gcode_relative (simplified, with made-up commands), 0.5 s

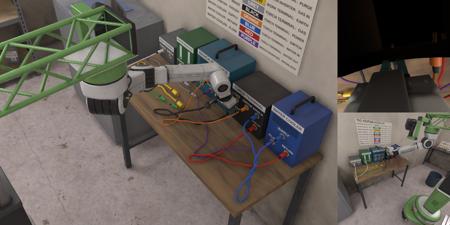R 950 31 886, 35 -3 -94, -9 -100 0, 20. Base. Camera -56 -800 2085, 45 58 -68, 78 -63 -2

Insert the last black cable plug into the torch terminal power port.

G91 G1 X-4.0 Y0.9 Z0.5 A0.0 B0.0 C0.0 S0.0
